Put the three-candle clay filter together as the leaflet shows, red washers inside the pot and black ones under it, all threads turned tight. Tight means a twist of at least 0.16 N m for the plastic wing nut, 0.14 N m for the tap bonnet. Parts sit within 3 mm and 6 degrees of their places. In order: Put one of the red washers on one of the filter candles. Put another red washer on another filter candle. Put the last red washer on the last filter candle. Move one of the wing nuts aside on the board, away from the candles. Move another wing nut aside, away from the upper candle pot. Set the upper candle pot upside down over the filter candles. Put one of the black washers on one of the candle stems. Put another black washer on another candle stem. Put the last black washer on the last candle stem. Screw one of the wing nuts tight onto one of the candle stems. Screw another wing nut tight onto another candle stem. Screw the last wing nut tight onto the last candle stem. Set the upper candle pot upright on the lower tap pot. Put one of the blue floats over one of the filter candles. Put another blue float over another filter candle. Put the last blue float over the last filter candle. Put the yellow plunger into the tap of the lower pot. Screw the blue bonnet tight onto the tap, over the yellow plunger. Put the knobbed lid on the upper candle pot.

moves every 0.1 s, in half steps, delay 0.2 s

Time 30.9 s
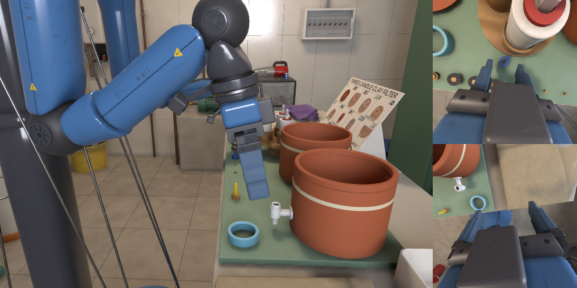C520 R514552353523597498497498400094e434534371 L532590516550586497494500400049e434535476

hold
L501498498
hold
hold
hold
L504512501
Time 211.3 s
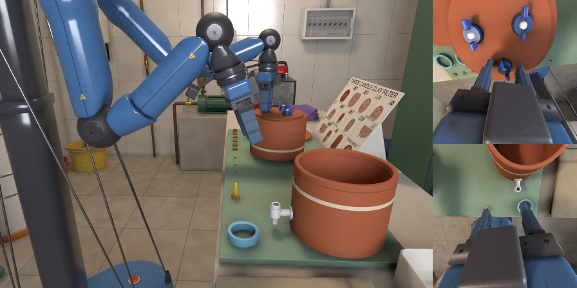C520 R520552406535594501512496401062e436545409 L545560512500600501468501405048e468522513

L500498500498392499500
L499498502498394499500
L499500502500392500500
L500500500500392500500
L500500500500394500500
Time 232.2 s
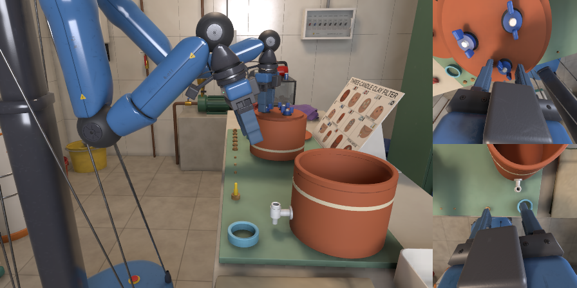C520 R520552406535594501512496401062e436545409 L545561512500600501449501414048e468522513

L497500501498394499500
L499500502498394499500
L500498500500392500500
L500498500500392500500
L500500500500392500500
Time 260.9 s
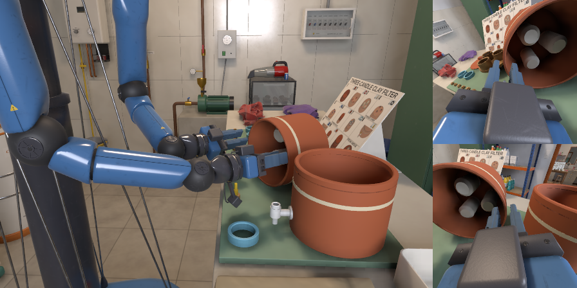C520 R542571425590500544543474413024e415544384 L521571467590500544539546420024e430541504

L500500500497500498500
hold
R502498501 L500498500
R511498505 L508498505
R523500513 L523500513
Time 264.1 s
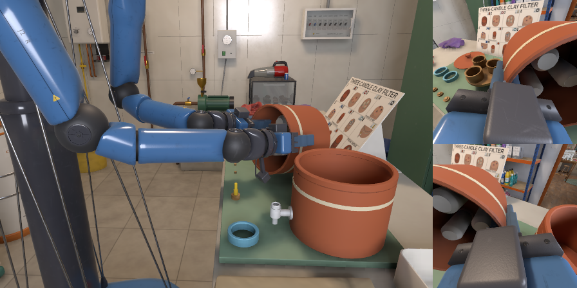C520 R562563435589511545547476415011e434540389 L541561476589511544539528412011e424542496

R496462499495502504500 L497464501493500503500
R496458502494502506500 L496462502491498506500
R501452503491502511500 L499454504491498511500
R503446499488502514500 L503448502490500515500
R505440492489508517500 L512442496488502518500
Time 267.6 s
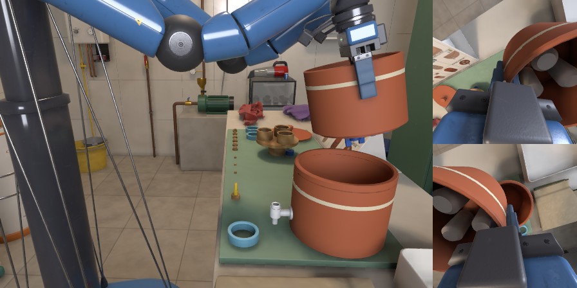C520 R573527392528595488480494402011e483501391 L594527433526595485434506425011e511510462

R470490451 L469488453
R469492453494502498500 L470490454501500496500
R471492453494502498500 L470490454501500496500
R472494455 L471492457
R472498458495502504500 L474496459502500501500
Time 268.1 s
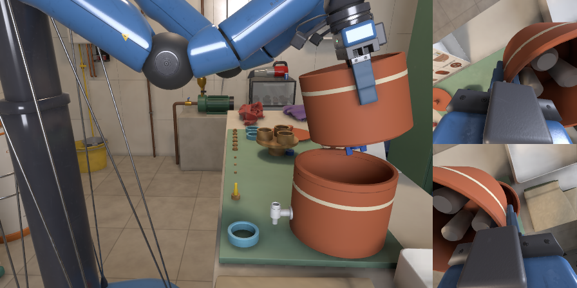C520 R567527379531594487479493402011e478509385 L588527420529594484434507425011e507512457

R476504463497502508500 L476502463504500505500
R482518469503502517500 L483514472510500514500
R488528478507502526500 L489526481513500523500
R493532486509502530500 L493530488514500526500
R494532494509502527500 L496528495513500523500
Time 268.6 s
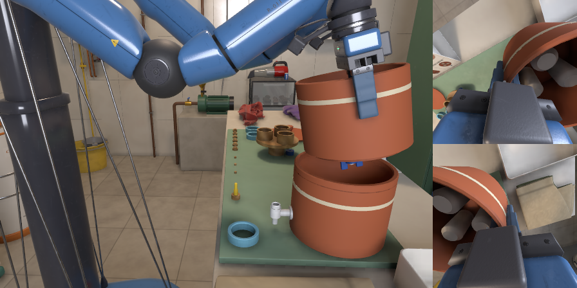C520 R562532369523597490479495402011e476511379 L583532410521597487434505425011e506511451

R494526498504502519500 L494522501512500515500
R492518502500500512500 L493514503507500507500
R492508502496502507500 L491504503
R492500502 L491496503
R493498500 L493494503
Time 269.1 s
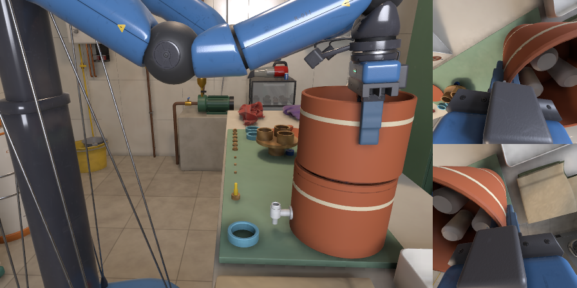C520 R563542367507600498480499402011e481505375 L583542408505600495433500425011e511503447

hold
hold
hold
hold
R493490500495500504500 L492488502503500499500
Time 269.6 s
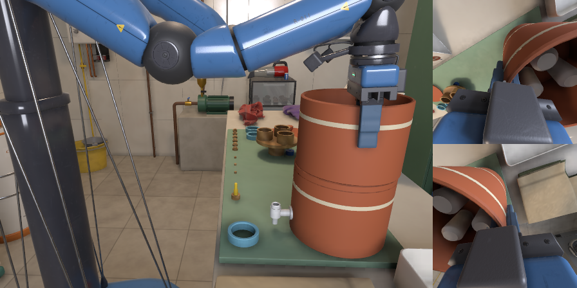C520 R563543367506600498480499402011e481505375 L583543408505600495433500425011e510503447

R493494500
R493498500 L493492503504500501500
R493506500498500503513 L493506503503500502513
L493506503
R494502501
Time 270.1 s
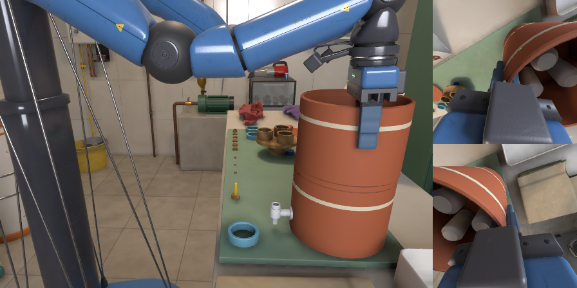C520 R562543367506600499480500402011e481505375 L583543408505600496434500425011e510503447

hold
hold
hold
R497500501500500500500
hold
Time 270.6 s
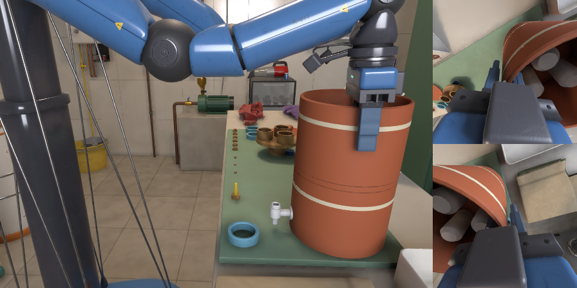C520 R562544367505600497480498402024e481504375 L582544409504600497434500425024e511503447

hold
hold
R500484500 L500484500
R500466500 L500466500
R500444500499500497500 L499444502
R500430500499500490540 L498430503499500497500
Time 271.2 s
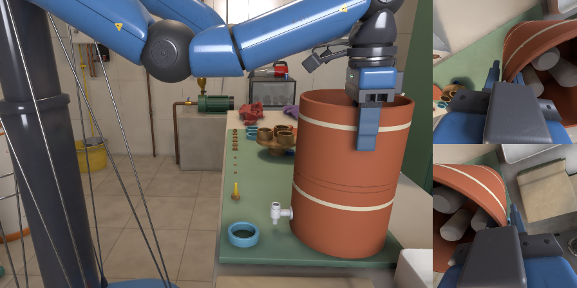C520 R561543367505600498480499402024e481504375 L582543409504600497434500425024e511502447

R497434498497502479540 L498432503494498487500
R489448498498502470540 L496444507488498475500
R478460497498504467540 L489452517484496470500
R464466496498506467540 L481456528483494467500
R444470494500510467538 L470462545485492469500
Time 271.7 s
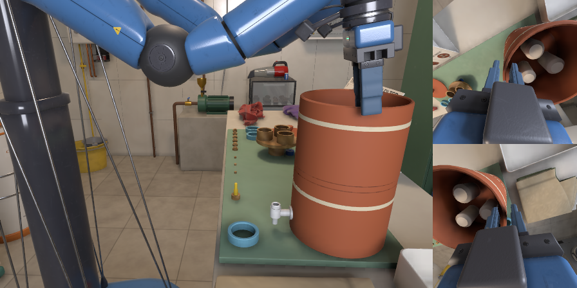C520 R561527367520598496479500402033e479507375 L582527410515599492435503424024e510504448

R426476492500512467500 L459470559485488469500
R413480491502514468500 L450482570487486472500
R407484492504516472500 L441494579491486477500
R413504501507516483500 L440510580494486484500
R427530509510516495500 L440528580496486492500
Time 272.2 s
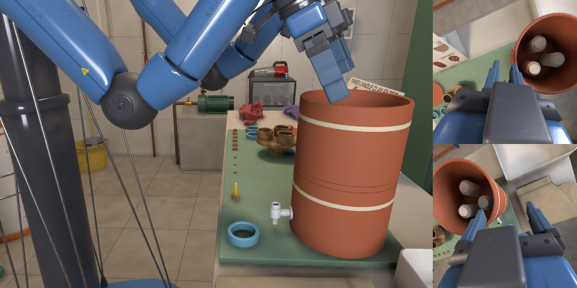C520 R544519365550586492471508405086e460526375 L573517423544588481444510418024e496523458

R449564519513516509500 L442546577497484501500
R467590529515516522500 L445558574500484507500
R475602531515516529500 L446564572501486510500
R475606531515516531500 L444564571501486513500
R475604531514516533500 L442562570503484514500
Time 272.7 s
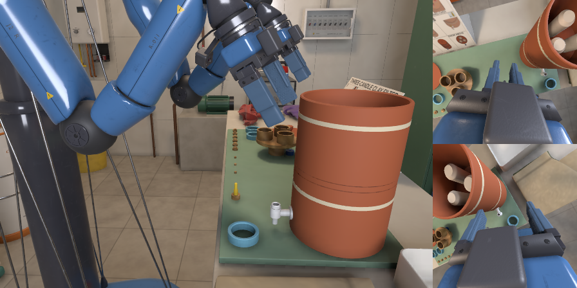C520 R526531368549587493457518412086e442537378 L556526444552584484457510410024e477537471

R473600530512516532500 L442560570502484516500
R474596528508518532500 L443558568501486517500
R477596528507518533500 L447556563499488516500
R477594528505516529500 L457546551500490514500
R478590526502516525500 L468534539501492510500
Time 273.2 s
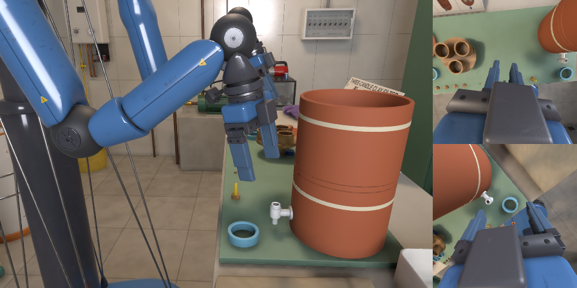C520 R520559377520598498438511422086e437539380 L540543464542590491468506405024e458544480

R482588524502514516500 L480522523500494507500
R486582522501512506500 L491510511
R490564515502510501500 L495502504
R496540509
R498518503 L500500500
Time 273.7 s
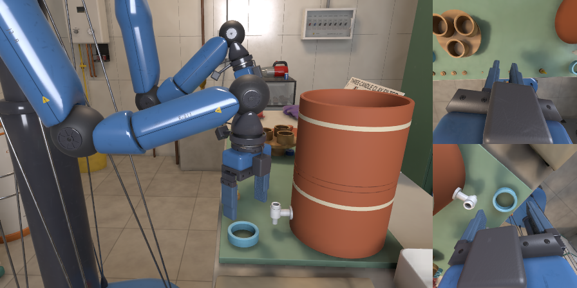C520 R514585384500600499426499432086e435540382 L532551473535594493474502403024e449545482

hold
hold
hold
R500510500
R500524500
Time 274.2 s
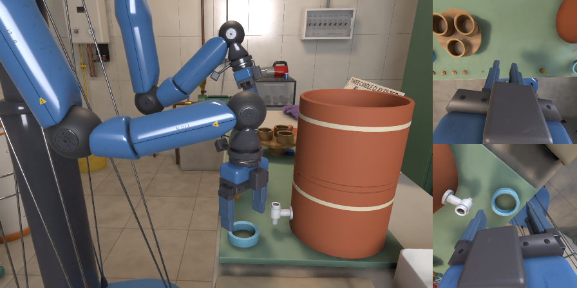C520 R514590385500600500425500434086e434540383 L532551473535594493474503403024e448545482

R498536499500502500500
R499540497
R501532498
R500518500
R500506500
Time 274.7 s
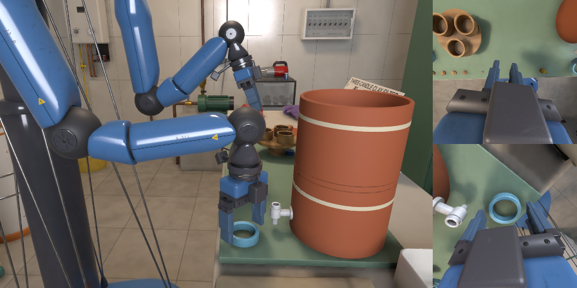C520 R513599385500600500424500435086e434540382 L532551473535594493474503403024e448545482

hold
hold
R500500500501500498478
hold
hold
hold
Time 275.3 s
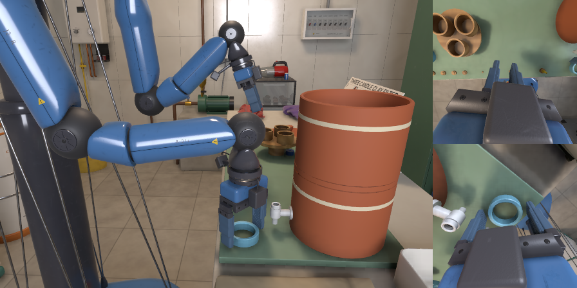C520 R514600385501600500424501435086e433540382 L532551473535594493474503403024e448545482

hold
hold
hold
hold
R500496500500500500495
R500488500
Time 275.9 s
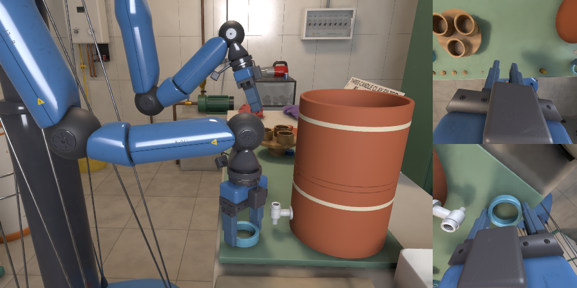C520 R514600385501600500424501435067e433541382 L532551473535594493474503403024e448545482

R501476503
R501454506
R505432510499502502500
R511416517499504502500
R513408520500506500500
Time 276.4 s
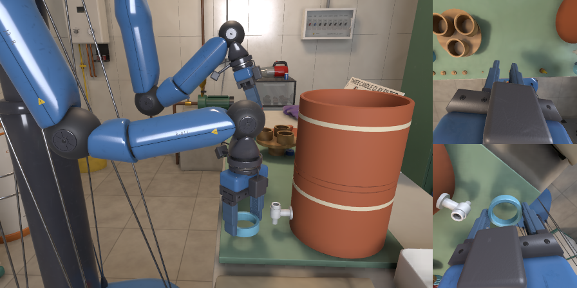C520 R514593386501600500424501435067e433540382 L532551473535594493474503403024e448545482

R517404525501506491500
R520402528502506482500
R521402526503508473500
R523400527505506467500
R523400527508506467500
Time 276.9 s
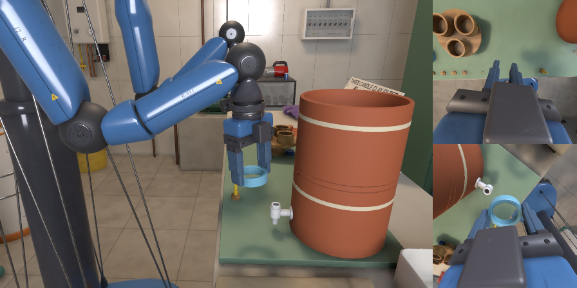C520 R519566392511599501421509439067e439539384 L532551473535594493474503403024e448545482

R525400528509506468500
R526398529509506468500
R526398529508506469500
R526402529509506472500
R531408530511504476500
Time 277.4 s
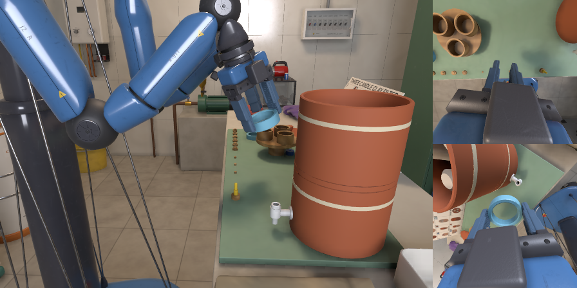C520 R525538400541591506425538446067e441538387 L532551473535594493474503403024e448545482

R545428530509504487500
R560450532507504497500
R577474532503506509500
R587492524501506517500
R587500507497506522500
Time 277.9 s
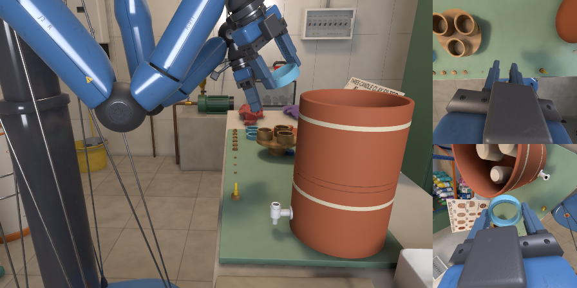C520 R538518408552585510428551453067e454530391 L532551473535594493474503403024e448545482

R579504485495506526500
R565508463495506526500
R551512452496506524500
R532514461497504519500
R516514479496500514500
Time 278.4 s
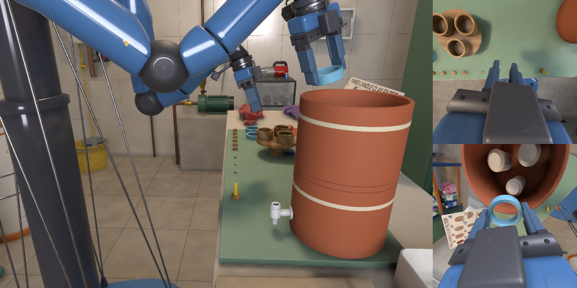C520 R559519406532595505415530456067e475512393 L532551473535594493474503403024e448545482

R504510491497500508500
R499502497
hold
hold
R497504498
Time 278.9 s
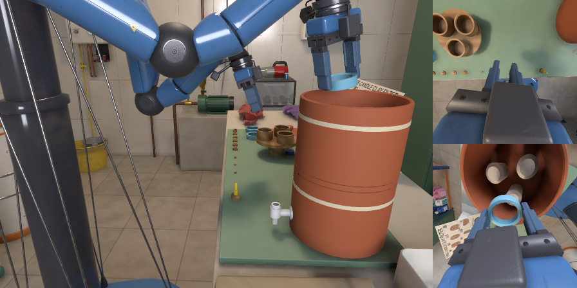C520 R563522402523597503413522457067e481504391 L532551473535594493474503403024e448545482

R494508498
R491512499
R491518499499498504500
R494532498499498516500
R498544499497500527500
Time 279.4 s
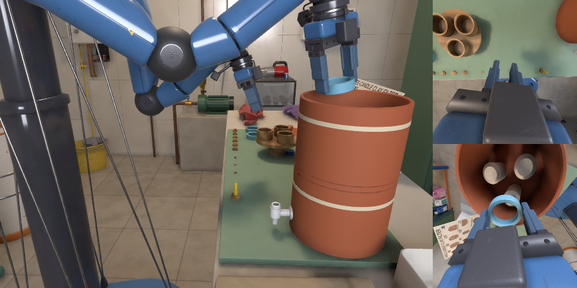C520 R561524401522597503413521456067e480506391 L532551473535594493474503403024e448545482

R501548498496500528500
R500546500496500524500
R500542500498500513500
R499536502
R497528501
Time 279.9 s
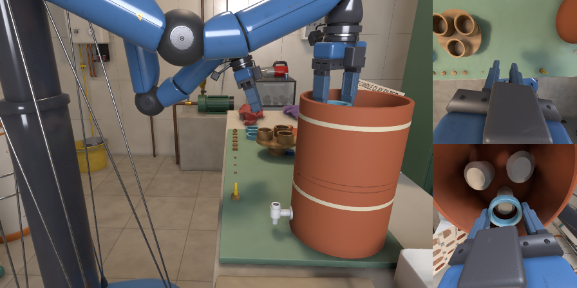C520 R561536401500600500410500456067e484499391 L532551473535594493474503403024e448545482

R498520499
R500512500
R500504500
hold
hold
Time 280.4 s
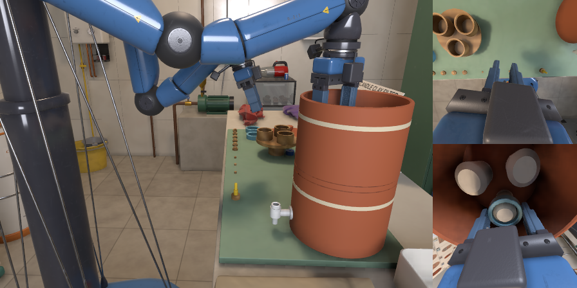C520 R561542401500600500410500456067e483500391 L532551473535594493474503403024e448545482

hold
hold
hold
R500498500
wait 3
R497512501
R498530499
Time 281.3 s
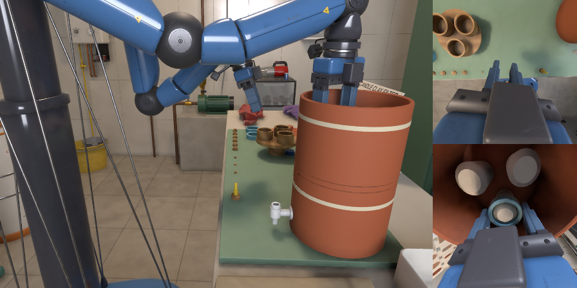C520 R561542401500600500410500456067e483500391 L532551473535594493474503403024e448545482

R500544500
R500552500
R500552500
R500544500
R498532499
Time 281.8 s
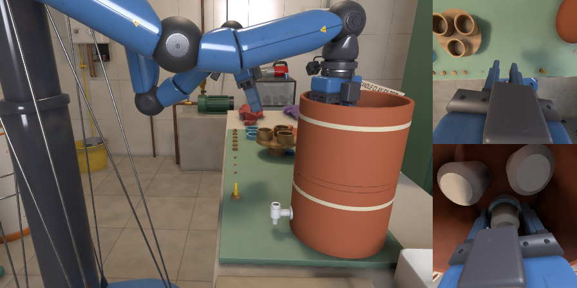C520 R561553401500600500410500456067e482502391 L532551473535594493474503403024e448545482

R497520501500500500510
R500508500500500500508
hold
hold
hold
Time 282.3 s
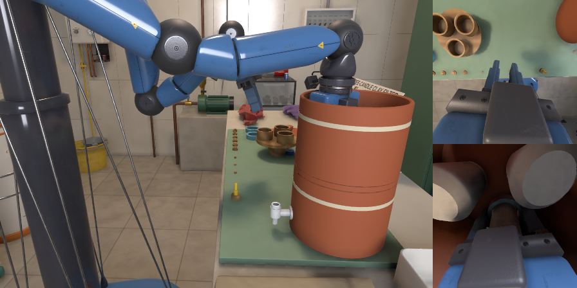C520 R561559401500600500410500456067e482503391 L532551473535594493474503403024e448545482

hold
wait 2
R499484502 L502498516500496500540
R499468502 L506500535497490501540
R500444500 L510500561494482501540
R500424500 L513500585494476501540
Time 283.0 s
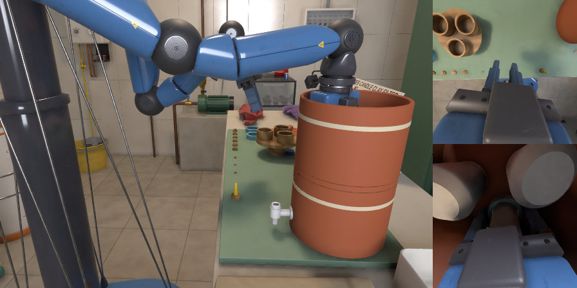C520 R561558401500600500410500456075e482503391 L532551474535594494476503403024e449545482

R500412500 L515500598494472501540
R500412500501500498500 L515502601494470501540
R503420499502500487500 L513506590496474502531
R502432497502500475500 L510512576498476506500
R496442492502498468500 L508520565499478509500
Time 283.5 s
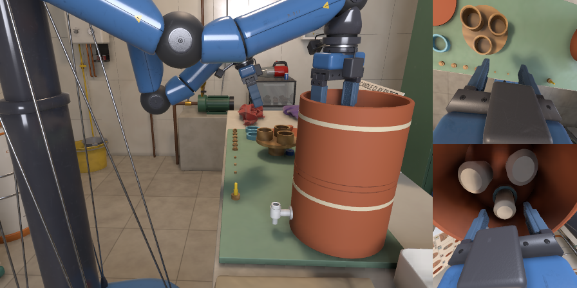C520 R561537401501600500410501456075e484500391 L536552497535594496498496400069e453544485

R489450483501496465500 L507526562498480511500
R477458473500492464500 L504534563496480514500
R465462465494490465500 L506542564496478517500
R454470453489490469500 L506548568494476520500
R442478443485488471500 L505550573493474522500
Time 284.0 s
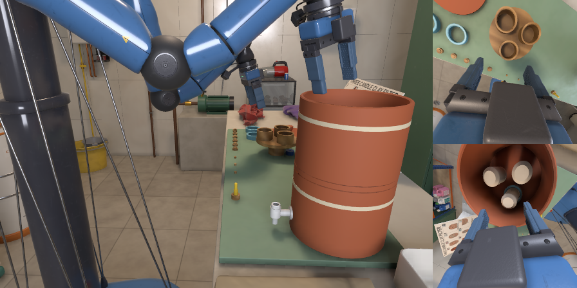C520 R559521397531595503417528453075e476512389 L538558516526596499519494402086e460543490

R432486436482486476500 L506554578495472518500
R426494430479488481500 L510558583498470513500
R425502429477488485500 L509558585501470513500
R423512431475488491500 L510558583502470511500
R424526433477490499500 L510556576503472509500
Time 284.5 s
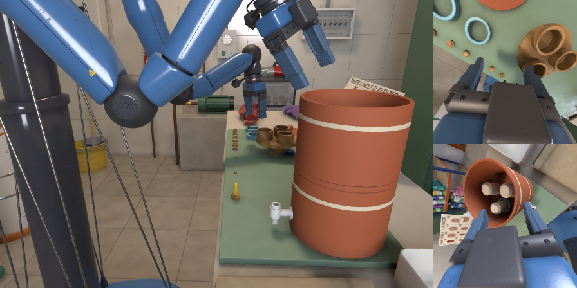C520 R542515382554584495432541439075e459528383 L540574537509600498545494411086e470539499

R426538435478490507500 L509554563502476508500
R426546435481490511500 L506542542501484506500
R425552436481490514500 L502528523502492501500
R424554438485490516500 L502512508
R424554438486490517500
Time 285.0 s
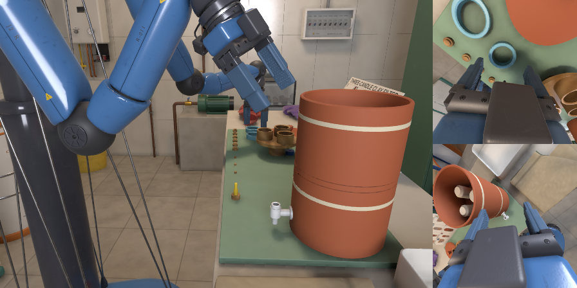C520 R521523364556581485440527424075e440538378 L543589556500600499565499424086e478533509

R425552439488488518500 L500498500502500501500
R427552440490488519500
R426552442493488522500
R425552443496488521500
R428550446497488519500
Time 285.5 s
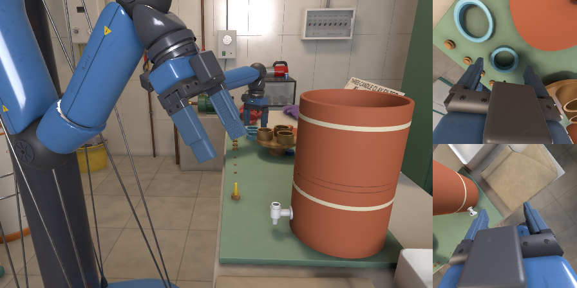C520 R500537346545587480447508416075e421543376 L543590557500600500565500424086e479533510

R435544450498488518500
R452532464498490513500
R469522478500494507500
R486510488
R495502497501500503500
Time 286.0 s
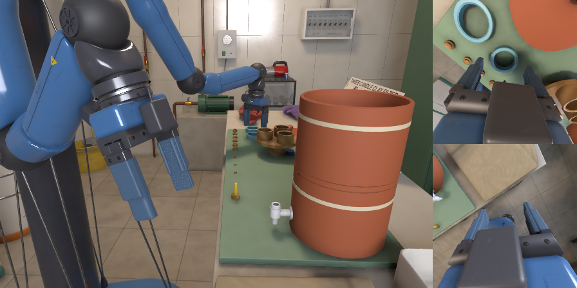C520 R482550333532593482457498410075e411545378 L543590557500600500565500424086e479533510

hold
hold
L498512499
L497526498
L497538498
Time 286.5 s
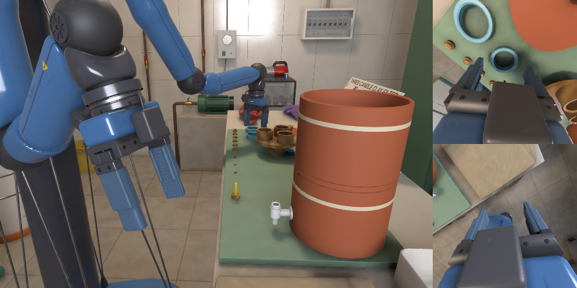C520 R481551331530594483458497409075e411545378 L543590557499600500565500424086e479533510

L497540498499498497500
L498532499
L498520499
hold
hold
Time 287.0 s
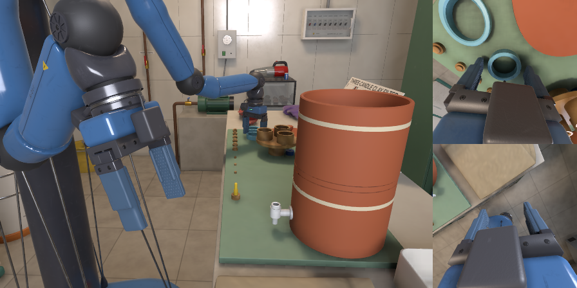C520 R481551331530594483458497409075e411545378 L542600557500600500566500425086e478533509

L499500502500500500478
L499500502
hold
hold
hold
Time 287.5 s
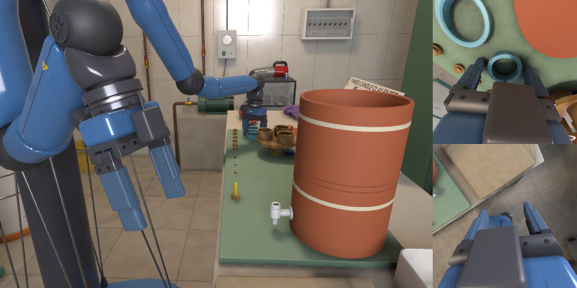C520 R481551331530594483458497409075e411545378 L542601557500600500566499425086e478533509

L500500500500500500494
L500498500
L501488498
L501476496
L501460484
L503444471
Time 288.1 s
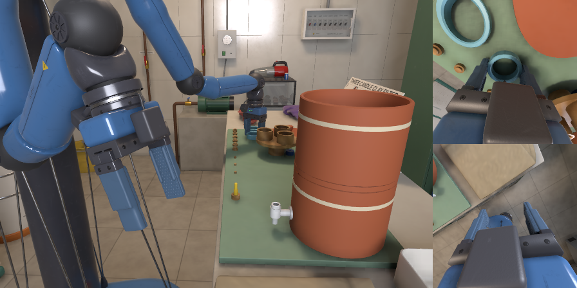C520 R481551331530594483458497409075e411545378 L542599557501600500566499425067e478533509

L505436448500498500500
L506436430500496500500
L507436421499496502500
L507438416500496500500
L510438416502496494500
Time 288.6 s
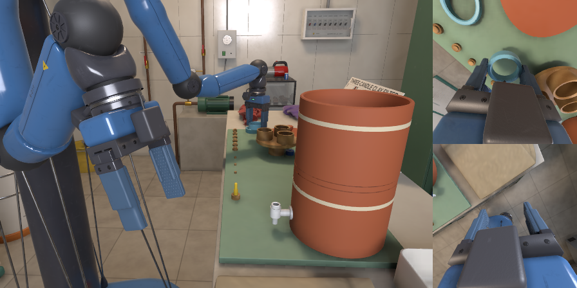C520 R480551331530594483458497409075e411545378 L543584546501600501567500426067e475536503

L512436417503496488500
L513434418506496480500
L514436416505496474500
L514436416503496473500
L514436416500498474500
